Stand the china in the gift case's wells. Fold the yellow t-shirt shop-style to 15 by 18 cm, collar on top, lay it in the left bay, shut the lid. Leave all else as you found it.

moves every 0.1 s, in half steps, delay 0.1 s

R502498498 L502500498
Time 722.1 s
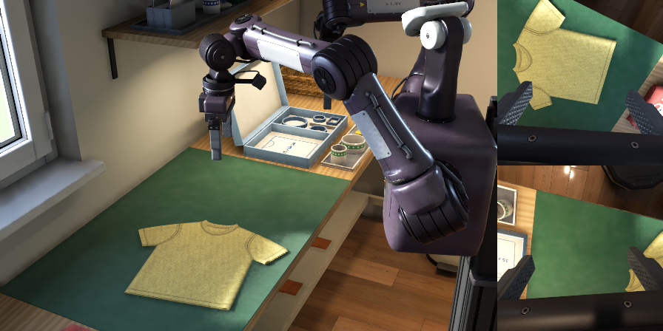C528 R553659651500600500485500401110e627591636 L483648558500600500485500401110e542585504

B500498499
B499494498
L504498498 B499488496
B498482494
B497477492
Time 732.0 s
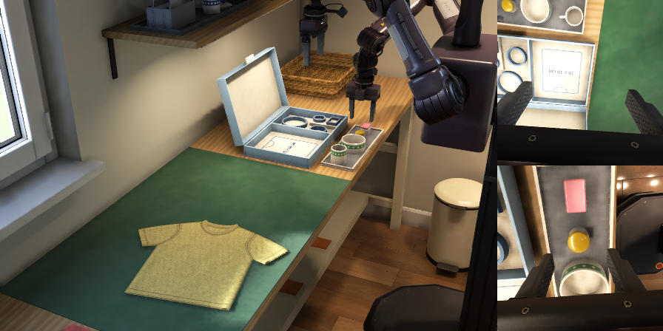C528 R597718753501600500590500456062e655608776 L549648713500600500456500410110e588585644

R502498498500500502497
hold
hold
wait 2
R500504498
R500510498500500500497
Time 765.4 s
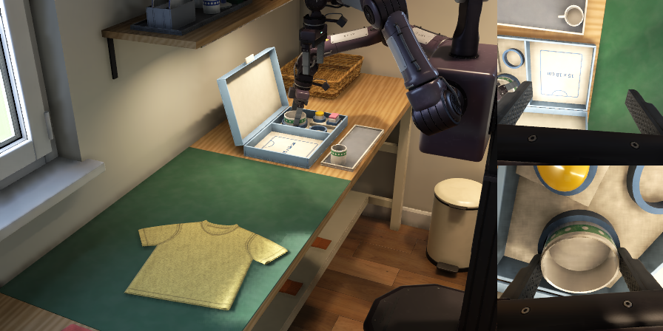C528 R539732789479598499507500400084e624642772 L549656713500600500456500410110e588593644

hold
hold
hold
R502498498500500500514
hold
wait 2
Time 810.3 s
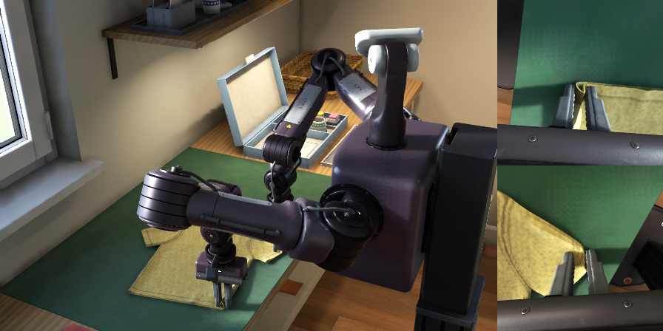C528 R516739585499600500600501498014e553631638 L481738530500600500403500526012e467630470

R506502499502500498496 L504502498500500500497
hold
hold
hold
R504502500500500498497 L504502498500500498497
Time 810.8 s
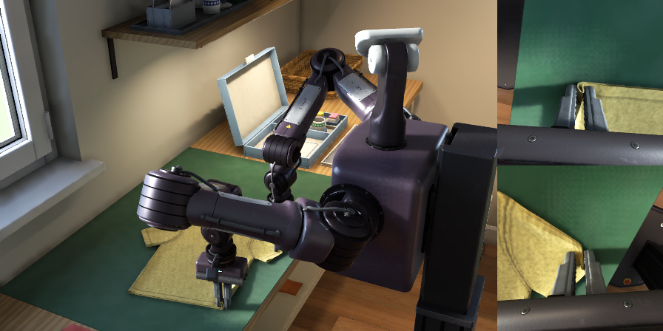C528 R517739585500600500600500498010e553631637 L482738530500600500403500526009e467630470

hold
L504502498500500500504
hold
R504502500500500500495 L504502498500500498495
hold
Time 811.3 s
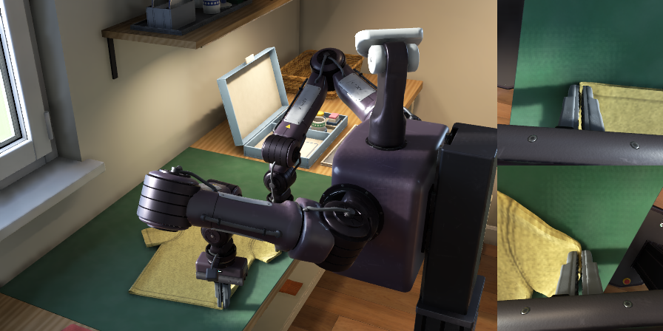C528 R517739585500600500600500498004e553631637 L481738530499600500403499526003e467630469

hold
hold
hold
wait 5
R504500500 L504500498
R504496500 L504498498
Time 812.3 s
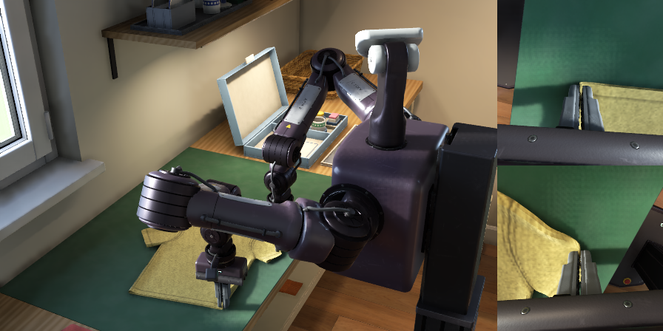C528 R517739585500600500600500498002e553631637 L482738530500600500403500526002e467630469

R504490498 L504492500
R502484498 L504488500
R502478498 L504484500
R502474498 L504480500
R500470498 L502476502
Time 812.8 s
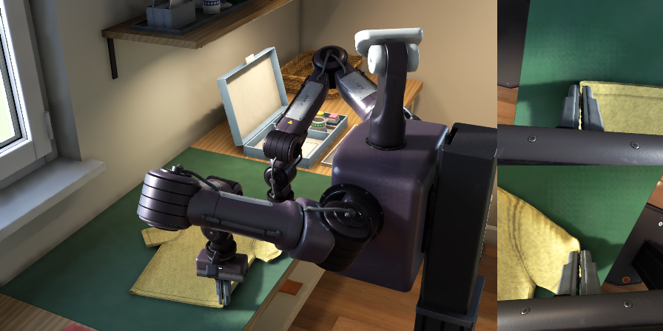C528 R517735585500600500600500498002e554629638 L482736531501600500403501526002e467629468

R500466500 L502474502e508478501
R500464500e512478497 L504472500e508480501
R502462498e514476496 L506470499
R504460498e516480498 L508468499500502500500
R504456500500502500500e518482500 L512464501
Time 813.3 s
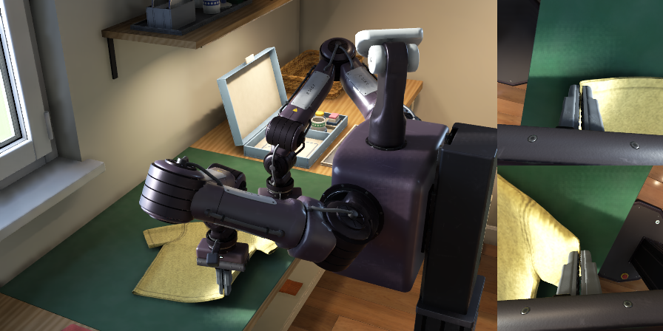C528 R517725585500600500600500498002e558624637 L483728531501600500403501526002e469624467

R506452501e522480502 L516460500
R510448501500502500500e526478499 L516456500500502500500
R512446501500504498500 L520452498500504500500
R512442501 L524450497500504500500
R512442503500504500500 L524450497
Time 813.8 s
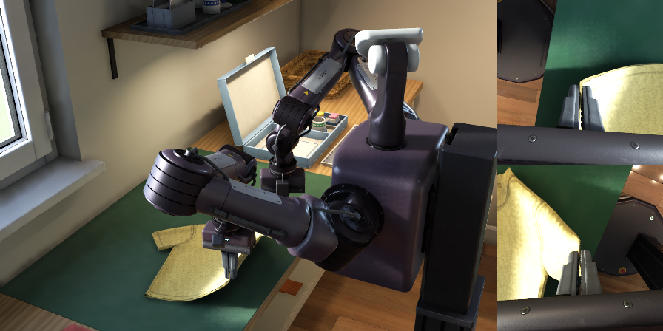C528 R519711585500600500600500496002e565618637 L487716531500600500404500528002e472618464

R512442503e535468492 L524448497498504500500
R514442502500504500500e538458484 L524448497
R514440500e537466486 L524448497500504500500
R512440501500504500500e536468484 L524448499
R512440501e536468482 L524448499500504498500
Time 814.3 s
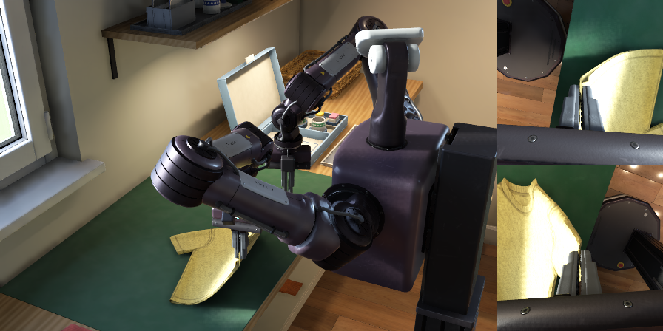C528 R522695586500600500600500493002e576610636 L493702531500600500405500532002e476612461

R512442503500504500500e533478486 L524448497500504498500
R512442503500504498500 L524448497500504500500
R512440503500504498500 L524448497500504500500e529468491
R514442500502504500500 L524450497500504500500e537460488
R514448500502504500500e526478481 L522454498500504500500e531470490
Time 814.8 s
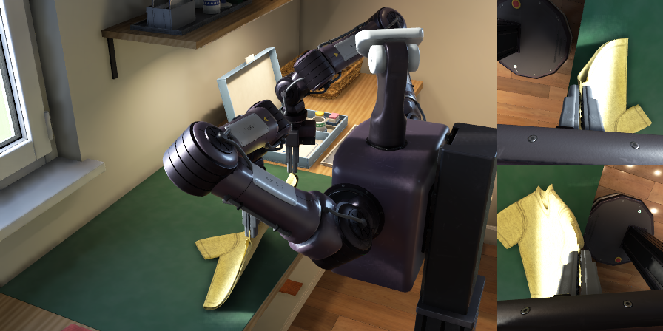C528 R525679587500600499599500489002e585604632 L499688530500600500406500535002e482605458

R512454501500502500500e530474477 L520458498
R508460501500502500500e522480481 L516466498500502500500
R506468499e511488487 L512474499500502500500
R504480500500502500500 L508482499
R502488500 L506488499
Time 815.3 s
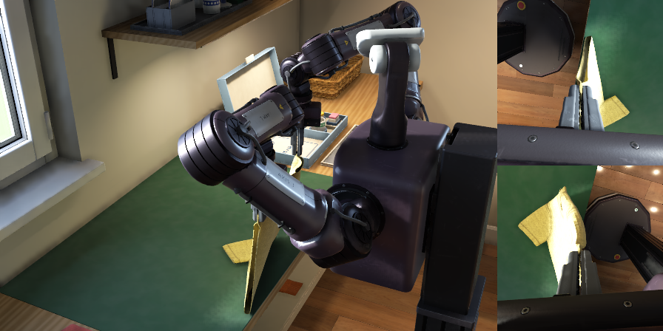C528 R527668588500600500599500487002e592599628 L504678530500600500407500537002e488599456

R502492500
hold
hold
hold
R502500498
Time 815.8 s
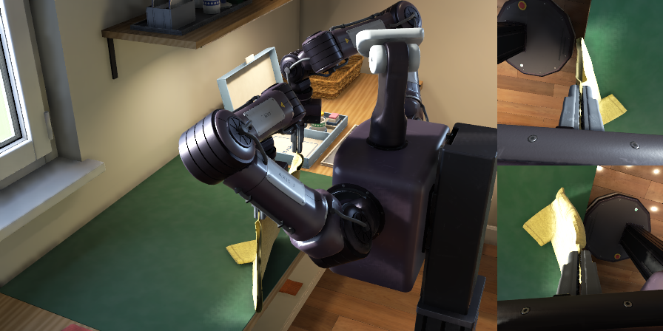C528 R527667588500600500599500486002e593599627 L504677530500600500407500537002e489599456

hold
R502502498 L502500496
hold
hold
R502498498
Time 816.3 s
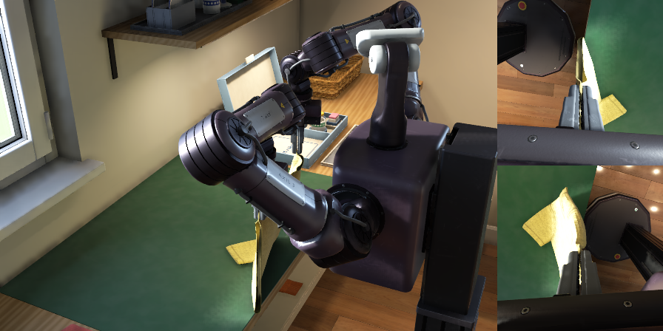C528 R527667588500600500599500486002e592599627 L504678530500600500407500537002e489599456

hold
hold
R502498498 L502498498
R502490498e498490498 L502490498e500492500
R502478498e498478498 L502478498e498480500
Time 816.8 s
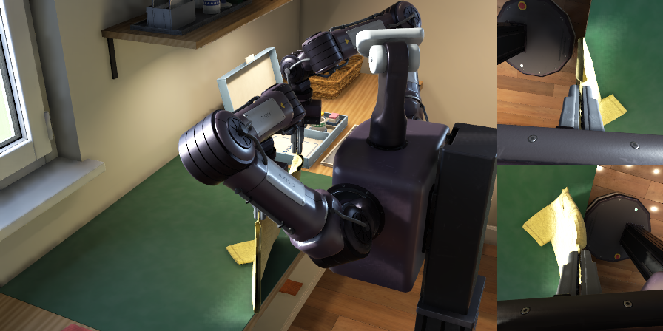C528 R527667588500600500599500486002e592599627 L504677530500600500407500537002e489599456

R502466498e498464500 L502466498e498466502
R502456498e498456498 L502456498e500458502
R504446500e498454496 L502446500e502456500
R504448500e498456496 L502448500e502458500
R502456498e498458498 L502456498e500458500
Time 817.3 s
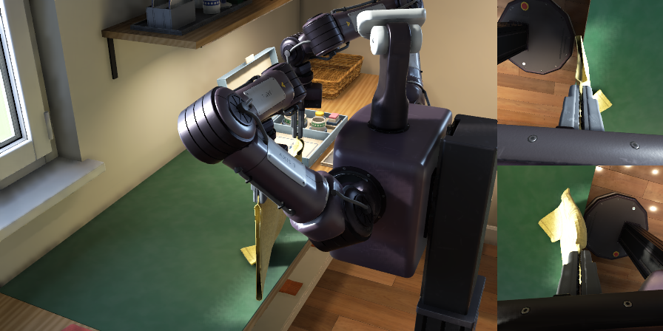C528 R527655588500600500599500486002e593589627 L504666530500600500407500537002e489590455

R500460498e496458498 L502460498e500460502
R502462498e496460500 L502464498e498462502
R502460498e496460500 L502460498e498460502
R502458500e496458500 L502458498e498460500
R502458500e496458500 L502458500e498460500
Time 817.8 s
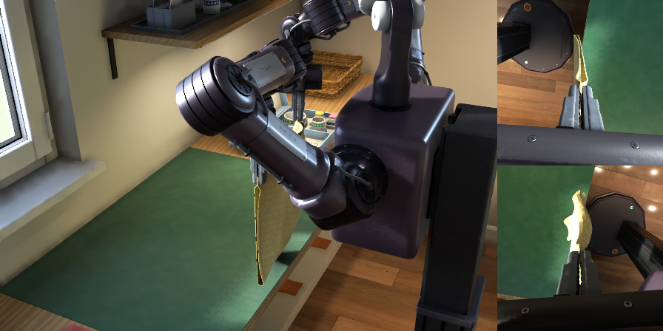C528 R527644588500600500599500486002e593578627 L504654530500600500407500537002e489579455

R502458498e498458498 L502460498e500460502
R502460498e498460498 L502460498e500460502
R502464498e496460500 L502462498e498462502
R502470498e494462505 L502470498e494464503
R502482498e494474505 L502482498e494474503
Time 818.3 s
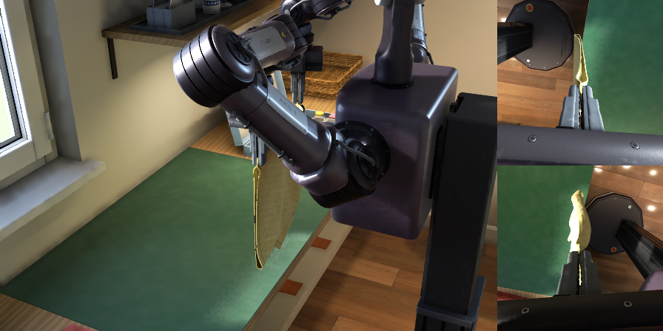C528 R527633588500600500599500486002e593567627 L504644530500600500407500537002e489567455

L502494500
hold
hold
hold
hold
hold
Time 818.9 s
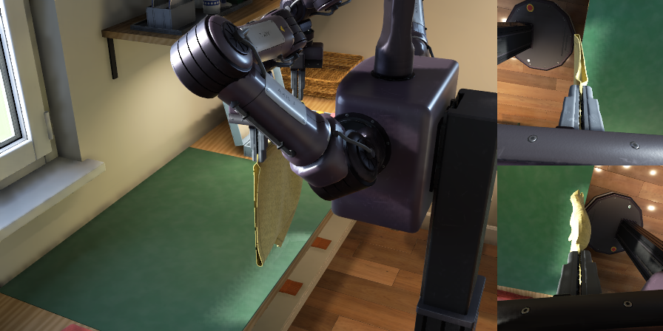C528 R527632588500600500599500486002e593564627 L504643530500600500407500537002e488564456

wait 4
R500500500 L500502498
R498504500 L498504500500502500500
R492508503 L492510503
R487514506 L489514505
R479518508 L481520508
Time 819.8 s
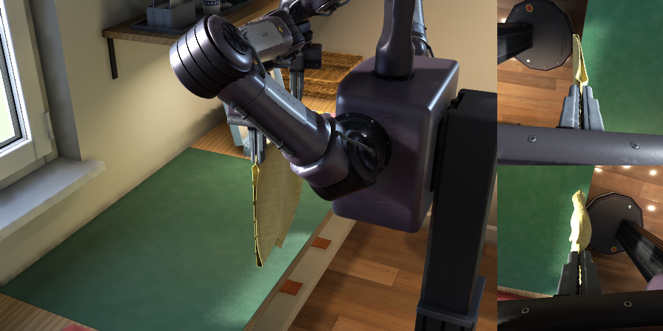C528 R526633588500600500599500486002e592564628 L503644531500600500407500537002e488565456

R473522511 L475524511
R467524514 L467526512
R462528516 L463528514
R458530517 L460530517502502502500
R456530517502500502500e461498494 L458530517e488508519
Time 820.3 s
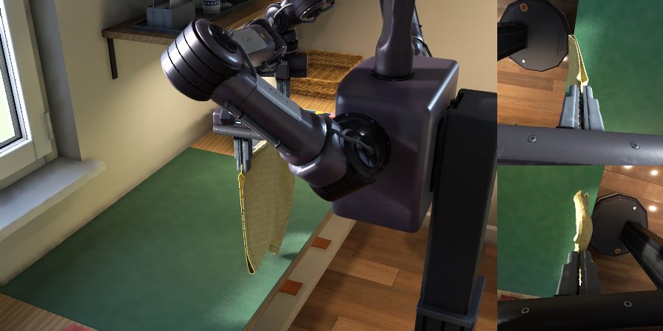C528 R518640592500600500599500486002e584565628 L495651534501600500407501537002e484567461

R454530517e461500492 L458530517e490508521
R454530517e459504497 L458530517502500502500e487512524
R454532519500502504500e460508498 L456532517502500504500e485514524
R454532519503502506500 L456534517e485514524
R456534517 L458534517502500504500e487516526
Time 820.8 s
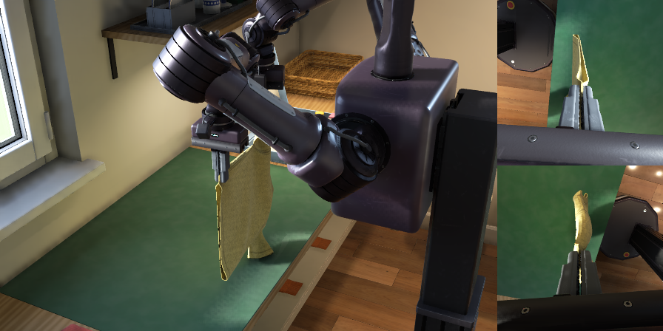C528 R504649598499600500599501486002e574566627 L482660539499600501408499538002e480570466

R456534517502500504500 L458534517503500506500
R456534517502500504500 L457536515
R455534515501500506500 L457536515502500504500
R455536515501502506500 L457536515503502506500
R455538515503502506500 L457538515
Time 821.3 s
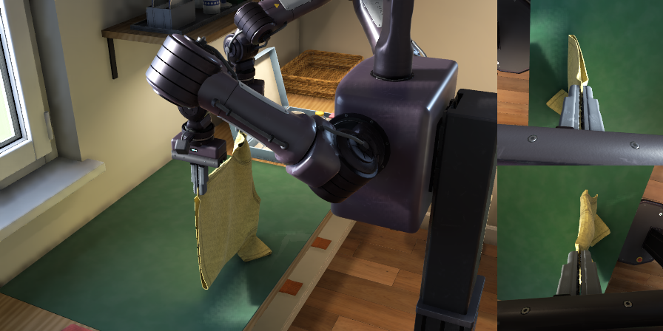C528 R491659603496600502599504486002e563569627 L470670544496600502408496538002e476575472

R457538515e454534505 L457540515502502504500
R457536515502502504500 L457540515503502506500
R457538515503502506500 L459540515503502506500
R457538515503502506500e462534498 L459540515503502506500e491522529
R459538515503502506500e462542502 L461540514e489528527
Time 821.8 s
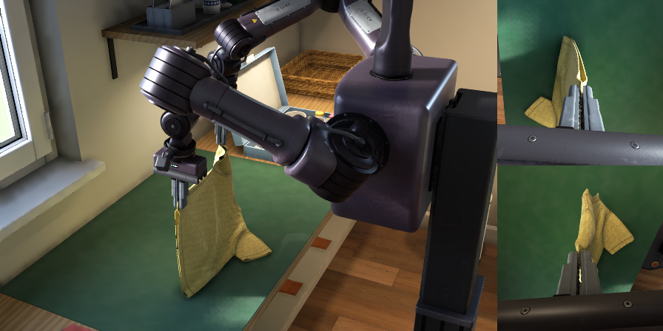C528 R478670607492600504598508484002e552577627 L457682549492600504409491540002e472581478

R461538514 L461542514503502506500e480544522
R459540515500502504500 L461544512e480546520
R459540513503504506500 L461544512503502506500e482550520
R461540512503504508500 L461544514503504506500e484550518
R463540514503502508500e468548498 L463544514503504506500
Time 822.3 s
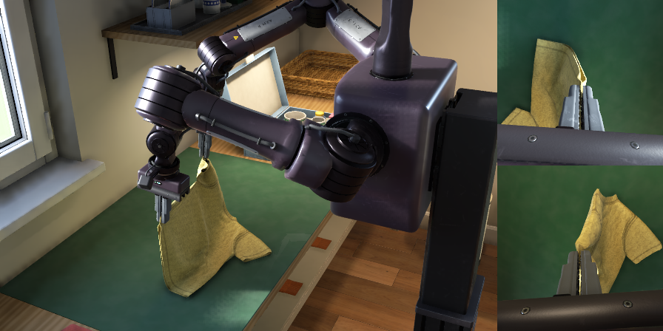C528 R466682612489599506598512482002e543586626 L446694553488599506410487541002e468591484

R463540514503502506500e468554498 L465544514503502506500
R465542514503504506500e469544489 L467546514503502508500
R463542514503504508500e468536483 L465546514505504508500
R465544514505504508500 L465546512505504508500e494544519
R465544512505504508500 L469546512505504508500e494552517
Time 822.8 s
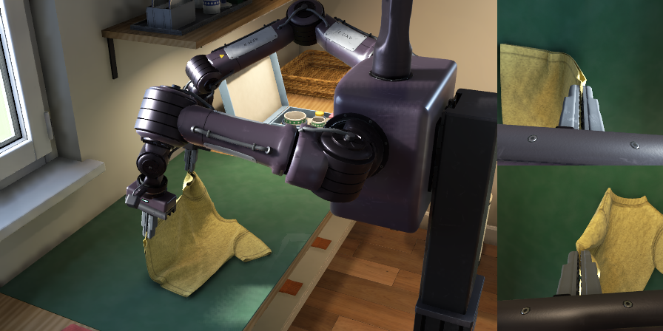C528 R455694616483598508596518480002e536596624 L435707558483598509412481543002e466601489

R465546512503504508500e472554487 L469548514503504508500e496554521
R468546516503504508500e474558487 L469548514503506508500e499548524
R470546515503506508500 L474546515505506508500e500548518
R471542513505504508500 L477544513505504508500e500552514
R475536511505504508500 L479538508505504506500
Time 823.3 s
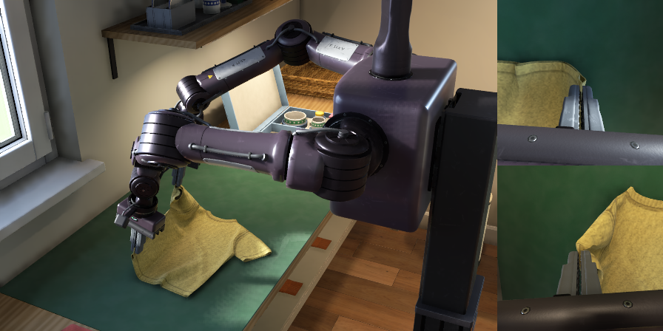C528 R445707620478597512594524477002e529608620 L426721562478597513415474547002e465614493

R481532508503504506500 L485532506503504506500
R485522508502502504500 L489520505503502506500
R493516507502502504500 L494516505
R496508502 L498510500
R500504502 L500502500
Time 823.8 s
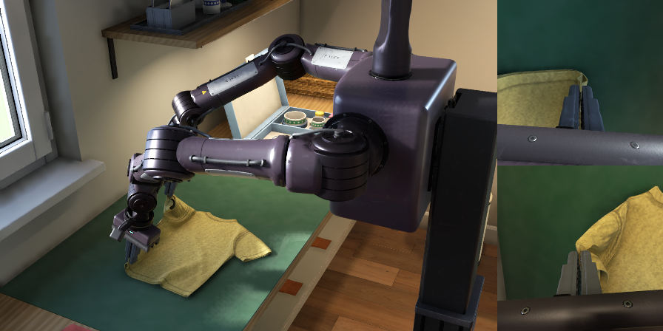C528 R440715622474595515592529475002e526615617 L422730564474595516417470548002e466621495

hold
hold
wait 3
R504496500
L504496500
R504496500
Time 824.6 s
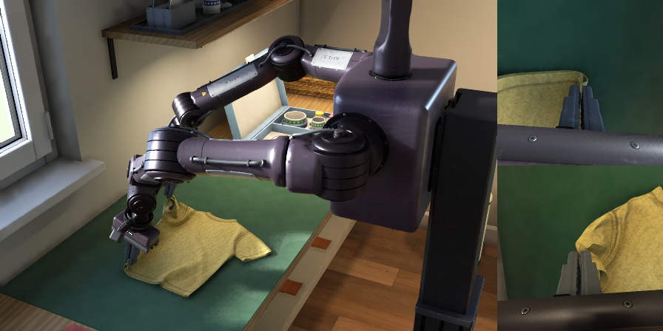C528 R439716623474595516592530475002e526616616 L421730564474595516417470548002e466622496

hold
L502498498
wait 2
R502500500500500502500 L498500500502502504500
R498502500502500504500 L494500501503502506500
R494504501503500506500 L490502501503500508500e502518498
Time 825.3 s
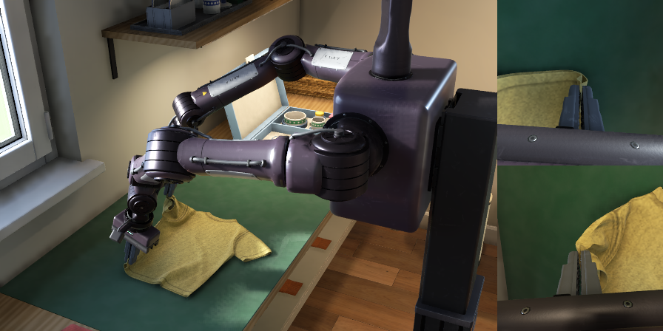C528 R439716623473595516592531475002e526616617 L421730564473595517418468548002e466622496

R490506503505500508500 L484504504505498509500e502524496
R485508506505500509500 L478508504507500511500e502524498
R482510504505500511500 L473508509508500515500e504526498
R482510504508500513500 L473508509508500515500e504530500
R484512504507500511500 L475508509508500515500e504530502
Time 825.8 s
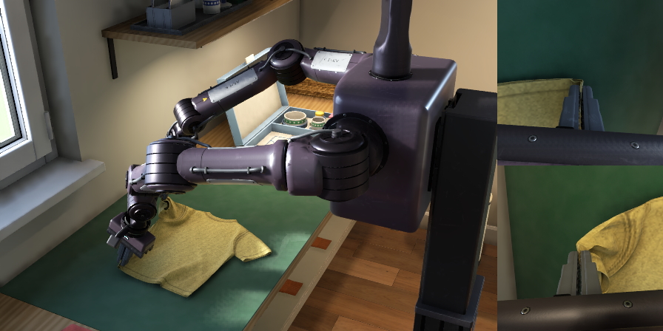C528 R435719624465592520589539476002e525618616 L415732566463590522422457545002e466626494

R487508506505500511500e498526496 L477506507508500513500
R489506505505500511500e500528500 L481504506507500511500
R491506505505500509500e498528496 L483502506507500511500
R492504505505500508500e497524494 L486502504505500509500
R496502502e499518494 L490502501503500506500
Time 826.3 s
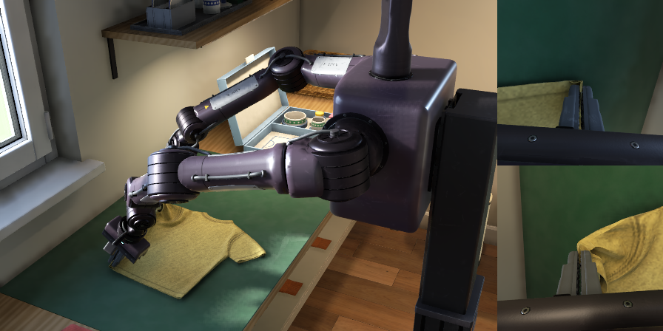C528 R430722626457587525585548479002e526623617 L409734569453584527427446542002e466631493

R498500500502500504500e497518494 L496500500502500504500
L500498500
hold
R502496498
hold
hold
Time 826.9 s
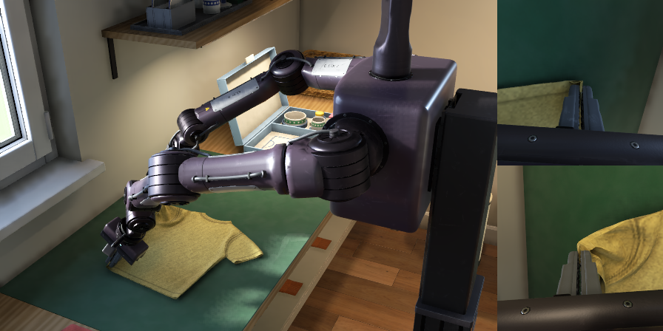C528 R429722626455586526584550479002e527625617 L407734569451583528428444542002e466632493

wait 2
R506496497
R509492495500500502500 L504496498
R513488490500502504500 L506494495
R519486488503502506500 L507492493502502502500
R526482483503502506500 L509490491
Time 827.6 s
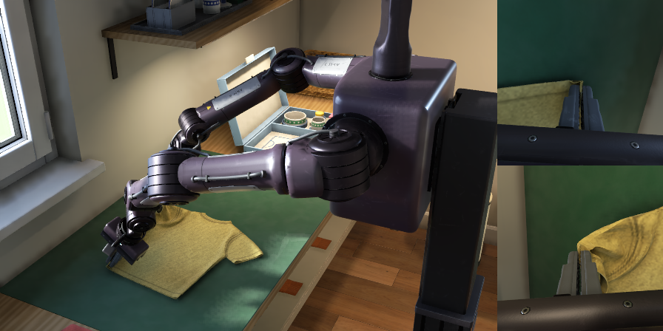C528 R431721625454585526583551479002e528624619 L408734569452583528429444542002e466631492

R530480481502502504500 L511490491500502502500
R534482478502502504500 L511490493500502502500
R538486478502500504500 L511490491
R540490477 L513492490
R540494475 L515494490
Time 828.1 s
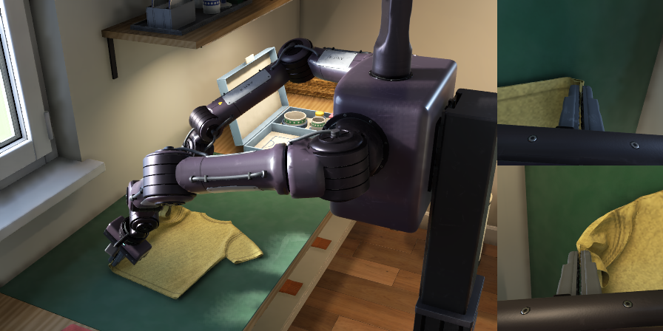C528 R439717620451582529581555480002e533620626 L410732567451582530430443542002e465629488

R540498475 L515494492
R540502477e505494508 L513494492
R538508476 L513498490
R538514478 L513500490
R538518478 L513500492
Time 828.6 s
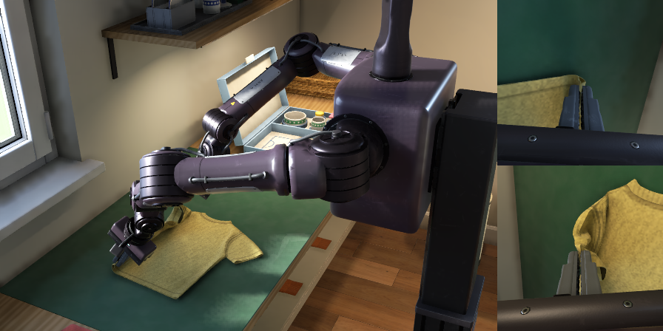C528 R449717614451582529581556480002e536618629 L413731565451582530430443542002e464628485

R536522478 L511502495
R534524480 L511504493
R532526480 L513506492
R532528480 L511506493
R530530483 L511506493
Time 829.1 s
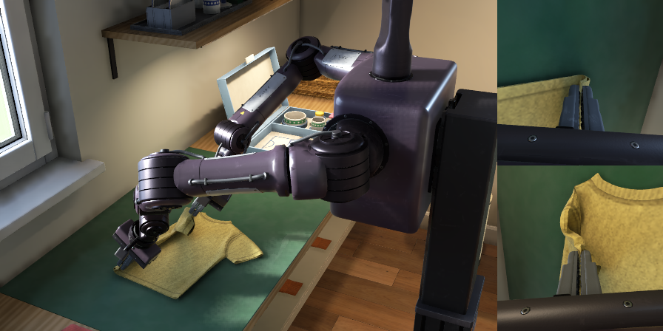C528 R458724608451582529581555480002e538621631 L416732563451582530430443542002e464628483

R526530485e493512493 L511506493
R525530485e493514491 L509506495
R519524488 L508506495
R517520490 L508504495
R511512493 L506502497
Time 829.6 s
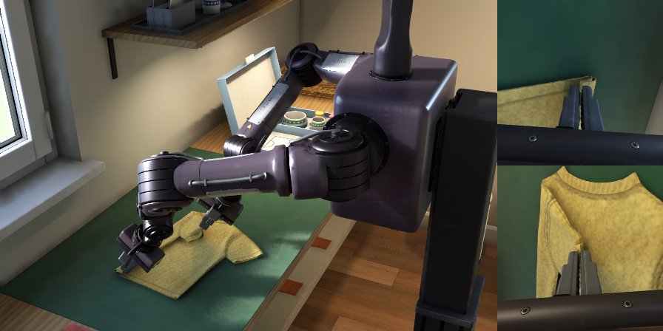C528 R465732604451582529581555480002e538625630 L418734562451582530430443542002e464629482

R508506495 L504500498
hold
R504500498
hold
hold
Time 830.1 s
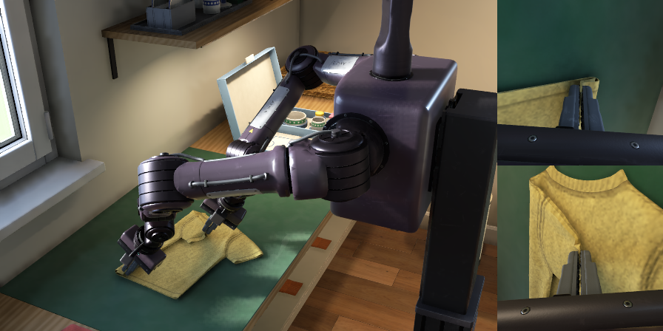C528 R466734603451582529581555480002e538627630 L419735561451582530430443542002e464629482

hold
hold
R500500500
hold
hold
hold
R502498498500500500518 L502498500500500500518
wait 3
